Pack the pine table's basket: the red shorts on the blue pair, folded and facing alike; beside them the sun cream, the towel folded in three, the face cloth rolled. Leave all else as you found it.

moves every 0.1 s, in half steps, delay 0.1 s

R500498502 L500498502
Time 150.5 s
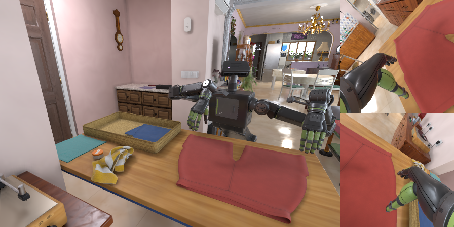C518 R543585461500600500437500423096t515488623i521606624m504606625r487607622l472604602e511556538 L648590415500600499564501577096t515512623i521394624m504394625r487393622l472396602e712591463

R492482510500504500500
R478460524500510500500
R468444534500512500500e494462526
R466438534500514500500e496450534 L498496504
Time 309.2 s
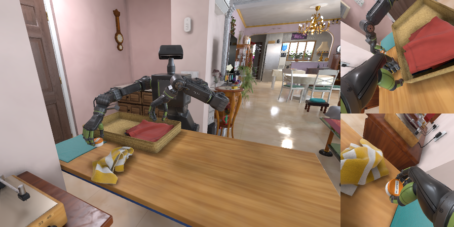C518 R404601455500600499468499405047t515515624i521578626m504576626r488569621l472572609e400561555 L486577467498600492596499471029t515475624i521431625m504432626r487431622l473429609e573559485

R500468544502472500500e466486536
R500488540502470500500
R500496538500470500500
R498496540500470498500
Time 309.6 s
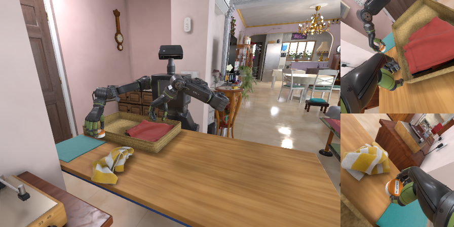C518 R404595464499600500488500401047t515515624i521578626m504576626r488569621l472572609e392558563 L486577467498600492596499471029t515475624i521431625m504432626r487431622l473429609e572559485

R498496542500468498500
R500496540500468500500
R500496538500470500500
R500498538502470498500
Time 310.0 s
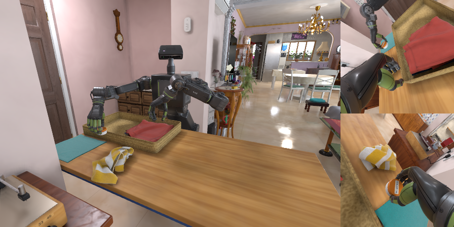C518 R404594472499600499511499401047t515515624i521578626m504576626r488569621l472572609e388560570 L486577467498600492596499471029t515475624i521431625m504432626r487431622l473429609e572559485

R500498540502470500500
R500496540500470500500
R500496540500470500500
R500496540500470500500
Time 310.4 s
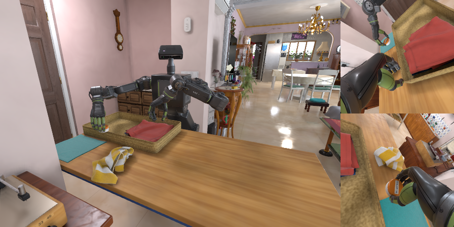C518 R404594480499600499533500406047t515515624i521578626m504576626r488569621l472572609e385561576 L486577467498600492596499471029t515475624i521431625m504432626r487431622l473429609e572559485

R500496538502470500500
R500496538502470498500
R502496538500468498500
R500498540500468500500
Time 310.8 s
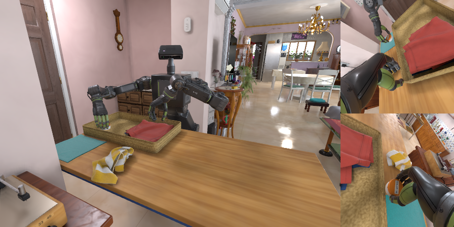C518 R403594488500600500554500416047t515515624i521578626m504576626r488569621l472572609e383562580 L486577467498600492596499471029t515475624i521431625m504432626r487431622l473429609e572559485

R500496540500470500500
R500496536500472500500
R500498524502482500500
Rt503521496i499487498m501492498
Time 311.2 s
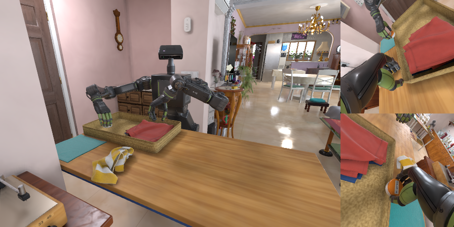C518 R403593496500600499572499431047t515515624i521578626m504576626r488569621l472572609e381563584 L486577467498600492596499471029t515475624i521431625m504432626r487431622l473429609e572559485

hold
R502496500
hold
hold
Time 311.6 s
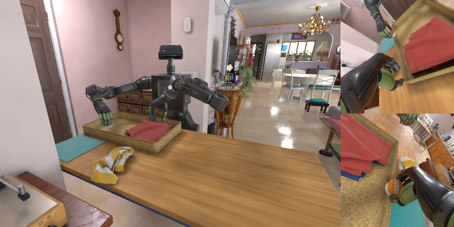C518 R403593497500600500574500433047t516515624i521578626m504576626r488569621l472572609e381563584 L486577467498600492596499471029t515475624i521431625m504432626r487431622l473429609e572559485

R502498502
hold
Rt500521496
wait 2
R504500510500490500500e500498500
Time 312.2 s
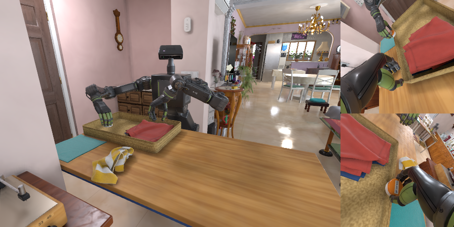C518 R403594497500600500574500433047t516515624i521578626m504576626r488569621l472572609e381563584 L486577467498600492596499471029t515475624i521431625m504432626r487431622l473429609e572559485

R504504518500478500500e500498500
R502504522500472500500e500498500
R504504522500472500500
R504504520500472500500
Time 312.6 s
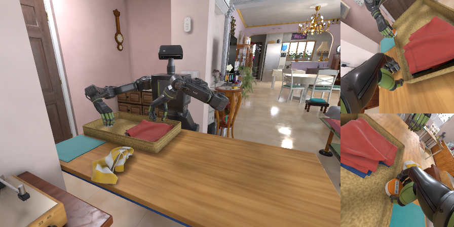C518 R404595501500600500584500445047t516515624i521578626m504576626r488569621l472572609e381563584 L486577467498600492596499471029t515475624i521431625m504432626r487431622l473429609e572559485

R504504520500472500500
R504504522500472500500
R504504522500474500500
R504504522500474500500
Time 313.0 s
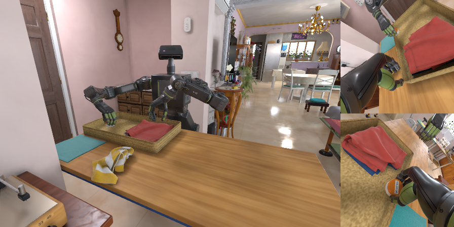C518 R405596505500600500593500464047t516515624i521578626m504576626r488569621l472572609e382564583 L486577467498600492596499471029t515475624i521431625m504432626r487431622l473429609e572559485

R504506520500474500500
R504516514500482500500
R502528508500490500500
R502532504500494500500
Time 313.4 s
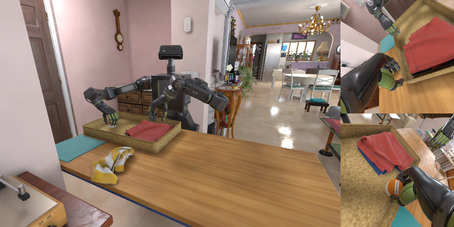C518 R405599508500600499598500479047t516515624i521578626m504576626r488569621l472572609e382565583 L486577467498600492596499471029t515475624i521431625m504432626r487431622l473429609e572559485

R502532504500494500500
R502532504500494500500
R502532504500494500500
R502532504500494500500
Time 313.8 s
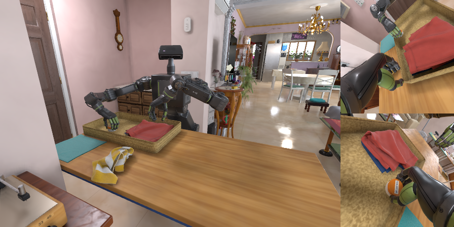C518 R405607509500600499599500484047t516515624i521578626m504576626r488569621l472572609e383568583 L486577467498600492596499471029t515475624i521431625m504432626r487431622l473429609e572559485

R502528504500496500500
R502516504
hold
hold
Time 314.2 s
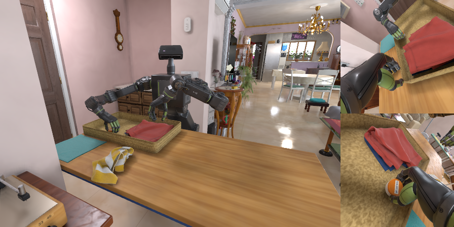C518 R406612509500600500599500486047t516515624i521578626m504576626r488569621l472572609e384571583 L486577467498600492596499471029t515475624i521431625m504432626r487431622l473429609e572559485

R500498502
R500500502
R500504502500498500500
R500506502
R502506502
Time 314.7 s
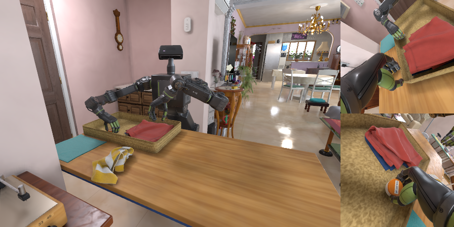C518 R405613509500600500599500487047t516515624i521578626m504576626r488569621l472572609e384571583 L486577467498600492596499471029t515475624i521431625m504432626r487431622l473429609e572559485

R502506502
R502506502500500502500
R500506500
R500506500
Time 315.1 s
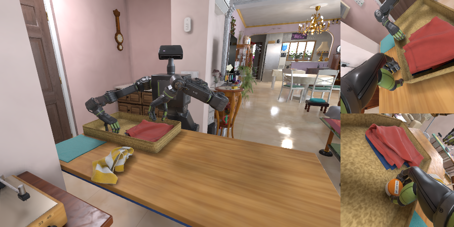C518 R406615509500600500599500487047t516515624i521578626m504576626r488569621l472572609e384572583 L486577467498600492596499471029t515475624i521431625m504432626r487431622l473429609e572559485

R500506502
R502506502
R500506502t500521497
R500506502
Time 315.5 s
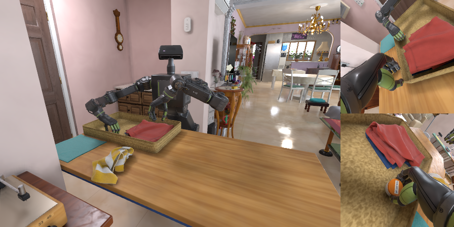C518 R405617509500600500599500487047t516515624i521578626m504576626r488569621l472572609e384572583 L486577467498600492596499471029t515475624i521431625m504432626r487431622l473429609e572559485

R502498502
hold
hold
R500498502
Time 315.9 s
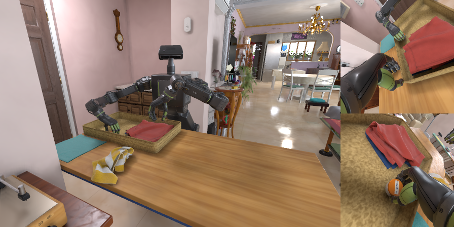C518 R405617509500600500599500487047t515515625i521578626m504576626r488569621l472572609e385573583 L486577467498600492596499471029t515475624i521431625m504432626r487431622l473429609e572559485

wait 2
Rt501518497i499489498m500493498
Rt500508499i500495499m500497499
Rt500499500i500501500m500501500r500501500l500501500
Rt500497500i500503500m500503500r500503500l500503500
Rt500496500i500505500m500505500r500505500l500505500
Rt500488500i500513500m500512500r500514501l500517500
Rt500491500i500509500m500512500r500514501l501515500
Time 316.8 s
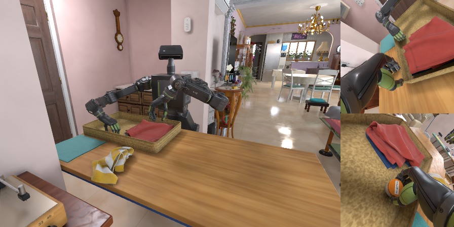C518 R405617509500600500599500487055t515511625i521582625m504580626r488573621l472576609e384573583 L486577467498600492596499471029t515475624i521431625m504432626r487431622l473429609e572559485

Rm500508500r500513500
Rt501500500r500508499l500504499
hold
hold
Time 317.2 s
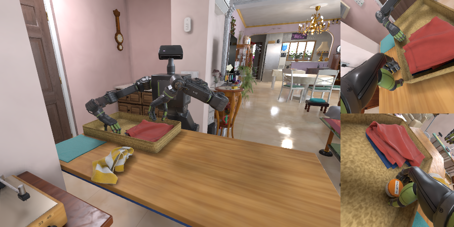C518 R405617509500600500599500487071t515504625i521590625m504590626r487589622l473591609e384573583 L486577467498600492596499471029t515475624i521431625m504432626r487431622l473429609e572559485

R500496502
hold
hold
R502496502
R502478502
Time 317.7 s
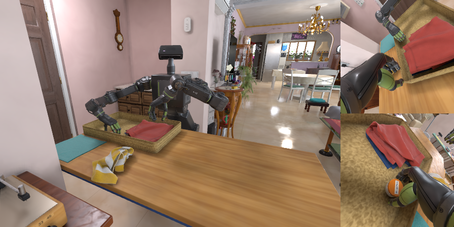C518 R405617509500600500599500487071t515504625i521590625m504590626r487590621l472591608e384572583 L486577467498600492596499471029t515475624i521431625m504432626r487431622l473429609e572559485

R502456502500502500500
R502444504
R502442504500504500500
R502442502
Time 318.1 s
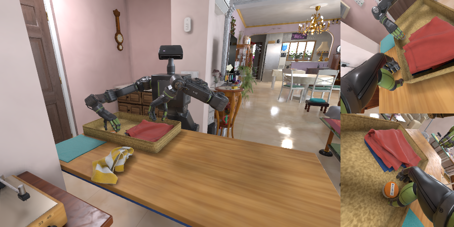C518 R405608510500600500599500486071t515504625i521590625m504590626r487590621l472591608e384570583 L486577467498600492596499471029t515475624i521431625m504432626r487431622l473429609e572559485

R502444502500504500500
R510454490498512500500
R520468476494522502500
R526476466492528504500
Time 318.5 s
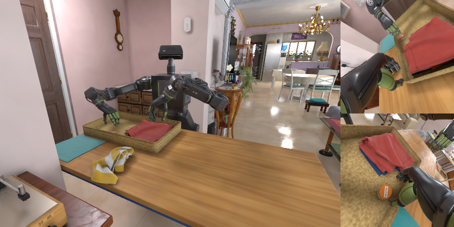C518 R407597508499600499598500478071t515504625i521590625m504590626r487590621l472591608e383566583 L486577467498600492596499471029t515475624i521431625m504432626r487431622l473429609e572559485

R528478464492530504500
R528478464490532504500e500492494
R526478466490530504500e498486498
R524478468490530504500e500490494
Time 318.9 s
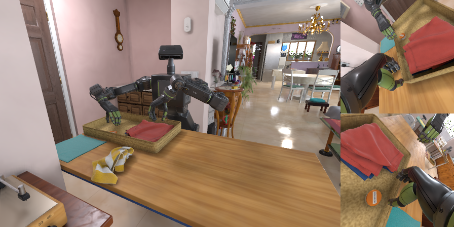C518 R412593499495600493590501456071t515504625i521590625m504590626r487590621l472591608e383565582 L486577467498600492596499471029t515475624i521431625m504432626r487431622l473429609e572559485

R526478466490530504500
R528478466490530504500
R526476466492530504500
R518484478494520502500
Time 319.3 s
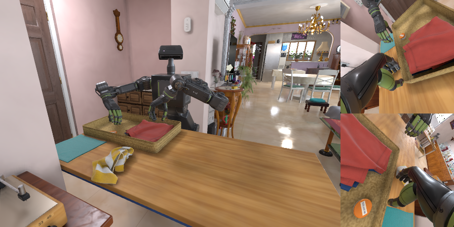C518 R417588491490599488578501437071t515504625i521590625m504590626r487590621l472591608e383563580 L486577467498600492596499471029t515475624i521431625m504432626r487431622l473429609e572559485

R508492492
hold
hold
hold
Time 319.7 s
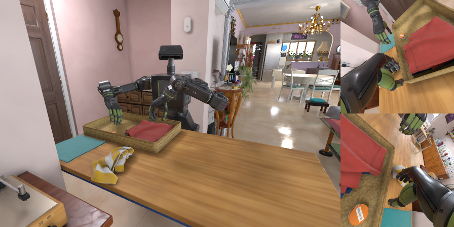C518 R419587489489599487574500433071t515504625i521590625m504590626r487590621l472591608e384562578 L486577467498600492596499471029t515475624i521431625m504432626r487431622l473429609e572559485

hold
R500500502
hold
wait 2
R506502488500504500500t500507500i500491500m500491500r500490500l500490501
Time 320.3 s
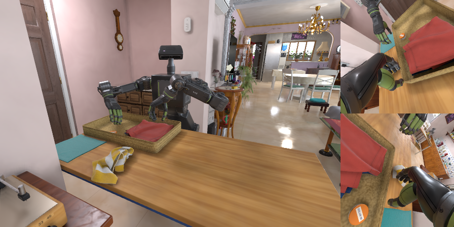C518 R419587489489598487574500433071t515504625i521590625m504590626r487590621l472591608e384562578 L486577467498600492596499471029t515475624i521431625m504432626r487431622l473429609e572559485

R514506474500508498500t500510500i500488500m500488500r500488500l500488501
R518508468498510498500i500489500m500488500r500488500l500488500
R516508468498510498500t500509500i500488500m500487500r500488500l500490499
R518508468498508498500t500509500i500489500m500494500r500490500l500495500
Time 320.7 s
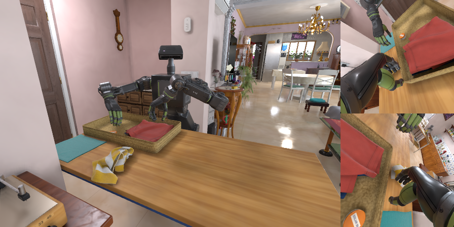C518 R421589484489599487571499429052t515512625i521579626m504579626r487579622l472579609e386563574 L486577467498600492596499471029t515475624i521431625m504432626r487431622l473429609e572559485

R518506468498508496500t499510500i500494500m500494500r500495500l500495500
R516506468498510496500t500501499m500497499r500497500l500497500
R516508468498510498500t500511497i500492498m500493498
R516508468498510498500t500505499i500497499m500498499
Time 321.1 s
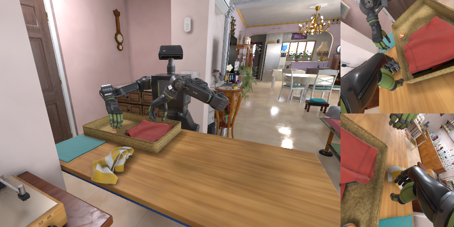C518 R425591477491599487566496425033t515522625i521570626m504570626r487570622l472572609e389564569 L486577467498600492596499471029t515475624i521431625m504432626r487431622l473429609e572559485

R516506468498510498500t501513498i500494499m500498500
R518506468498510498500t500498501i500503501m500501501
R516508470498508498500t500502500i500499500m500499500
R512516478498506498500t499494501i500504500m500501500
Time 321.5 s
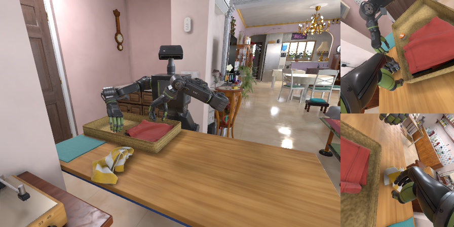C518 R428593469491599487560495420020t516531623i521565625m504567625r487569622l472571609e394564563 L486577467498600492596499471029t515475624i521431625m504432626r487431622l473429609e572559485

R508526484498504498500i500502500m500501500
R506530488
R506530490498502500500i500501501
R506530490498504500500
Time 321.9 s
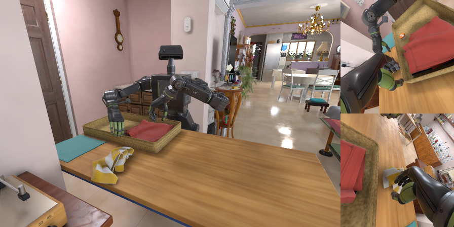C518 R431598465493599487557493418028t515526624i521568625m504568625r487569622l472571609e397567560 L486577467498600492596499471029t515475624i521431625m504432626r487431622l473429609e572559485

R508530490
R508530490498502500500e510508492
R506530490498504500500
R506528488
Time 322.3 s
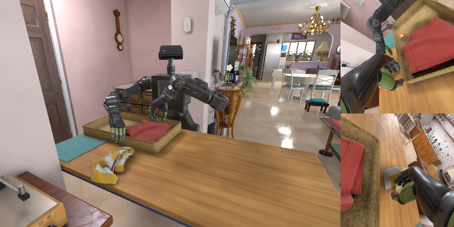C518 R432606462492599486555493417028t515525624i521568626m504568625r487569622l472571609e399570559 L486577467498600492596499471029t515475624i521431625m504432626r487431622l473429609e572559485

R506528490
R504516494498502500500
R500504500
hold
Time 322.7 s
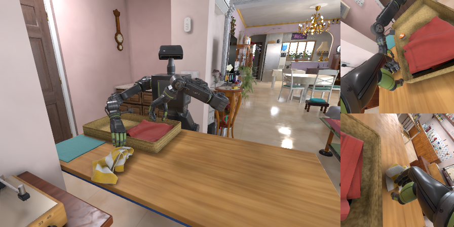C518 R433611459492599486554492416028t515525624i521568626m504568625r487569622l472571609e401572557 L486577467498600492596499471029t515475624i521431625m504432626r487431622l473429609e572559485

hold
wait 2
R500500502
R500504502
R500508502
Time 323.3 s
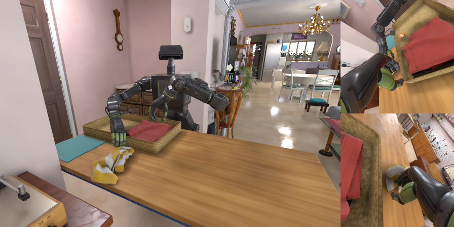C518 R433611459492599485553492416028t515525624i521568626m504568625r487569622l472571609e401572558 L486577467498600492596499471029t515475624i521431625m504432626r487431622l473429609e572559485

R500508502
R500508504500500498500
R500510504
R500510502
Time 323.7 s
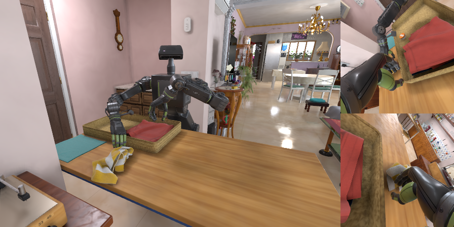C518 R433614459493599485553492416028t515525624i521568626m504568625r487569622l472571609e401573558 L486577467498600492596499471029t515475624i521431625m504432626r487431622l473429609e572559485

R500508502
R500508502
R500510502
R500510502
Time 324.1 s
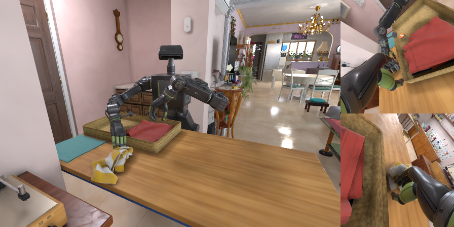C518 R433616459493599485553491416028t515525624i521568626m504568625r487569622l472571609e402575558 L486577467498600492596499471029t515475624i521431625m504432626r487431622l473429609e572559485

R500508502
R500508502
R500508502
R500510504
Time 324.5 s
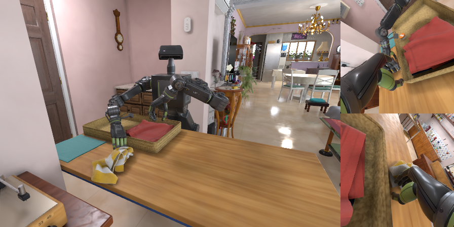C518 R433619459493599485553491416028t515525624i521568626m504568625r487569622l472571609e402576558 L486577467498600492596499471029t515475624i521431625m504432626r487431622l473429609e572559485

R502510504
R500508504
R500498502
hold
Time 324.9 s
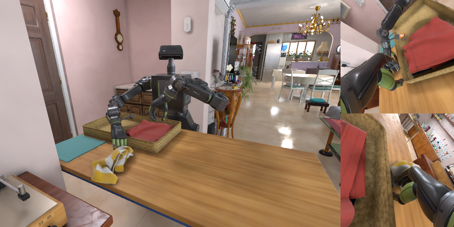C518 R433620459493599485553491416028t515525624i521568626m504568625r487569622l472571609e402577558 L486577467498600492596499471029t515475624i521431625m504432626r487431622l473429609e572559485

hold
Rm500500501
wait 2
Ri501500499m500501500
R500502504
hold
R500502502
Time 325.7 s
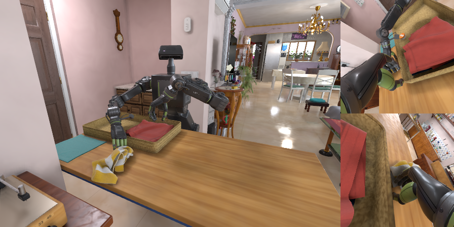C518 R433620459493599485553491416028t515525624i521568625m504568625r487569622l472571609e402576558 L486577467498600492596499471029t515475624i521431625m504432626r487431622l473429609e572559485

R500504502
Rt501500501i500500501
Ri499500501
hold
R500506502t501500500
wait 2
R500500502508486500500i500501500
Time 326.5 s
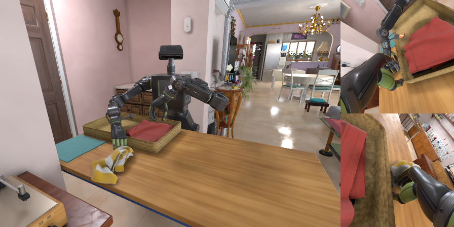C518 R433620459493599485553491416028t515525624i521568626m504568625r487569622l472571609e403576558 L486577467498600492596499471029t515475624i521431625m504432626r487431622l473429609e572559485

R500494500512476500500
R506492496508482498500m501501500
R512494496
R514496498
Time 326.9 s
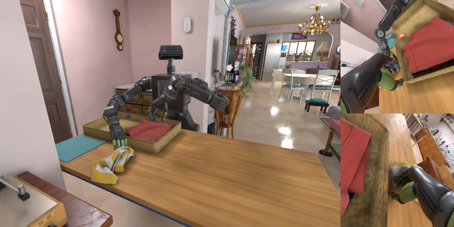C518 R434619459495599490562496422028t515525624i521569626m504568625r487569622l472571609e405574555 L486577467498600492596499471029t515475624i521431625m504432626r487431622l473429609e572559485

R514498498i500499500
R508500498
R502504500m499500501
R500506502
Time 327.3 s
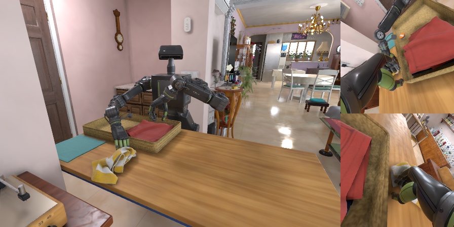C518 R436619458495599490563496422028t515525624i521568626m505569625r487569622l472571609e407574553 L486577467498600492596499471029t515475624i521431625m504432626r487431622l473429609e572559485

R498506502
R498506502
hold
Ri501501500
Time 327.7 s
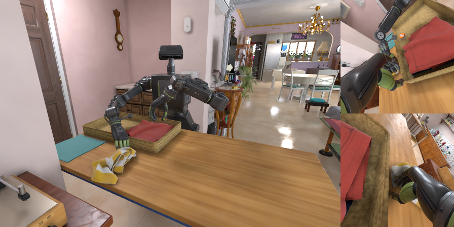C518 R437620457495599490563495422027t515525624i521567625m504568625r487569622l472571609e407575553 L486577467498600492596499471029t515475624i521431625m504432626r487431622l473429609e572559485

hold
Rm500502500
R498506504i500502500
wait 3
R498508504
Rt499500500
hold
Rr500501500
Ri500502501
hold
Rt500505500i500497501m500497501r500495500l500495500
Ri500496500m500496500
R498508502500500500500t500505500i500495500m500495500r500495500l500495500
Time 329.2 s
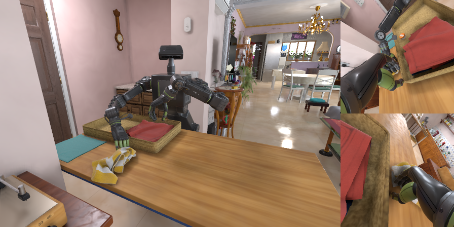C518 R437620457495599490563495422027t515526624i521568626m504568625r487568621l472570609e407575553 L486577467498600492596499471029t515475624i521431625m504432626r487431622l473429609e572559485

R498508504t500504500i500493500m500495500r500495500l500495500
R496508506500500500500t500504500m500495500r500495500l500495500
R496508506500500498500t500504500i500493499m500495500r500495500l500495500
R496508506500500498500t500504500i500497499m500495500r500495500l500495500
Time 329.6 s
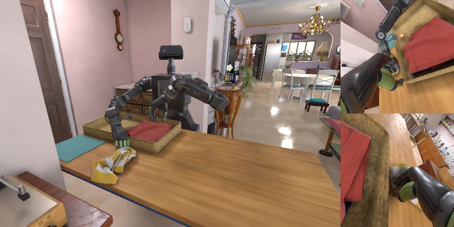C518 R437620457496599488563493423015t515532624i521563626m504562625r487561622l472563609e407575554 L486577467498600492596499471029t515475624i521431625m504432626r487431622l473429609e572559485

Rt500504500m500495500r500495500l500495500
R496508504500500500500t500505500m500495500r500495500l500495500
R498508504498500500500t500505500m500495500r500495500l500495500
Rt500505500m500495500r500495500l500495500
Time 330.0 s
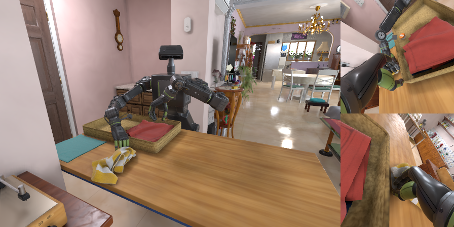C518 R437620457498599487563492423007t515536625i521561625m504556625r487555622l472557609e407576554 L486577467498600492596499471029t515475624i521431625m504432626r487431622l473429609e572559485

Rt500506500m500495500r500495500l500495500
R498506502500500498500t500507500m500495500r500495500l500495500
Rt500507499m500495500r500496500
R498508502500500500500i500499500m500499500r500500499l501500500
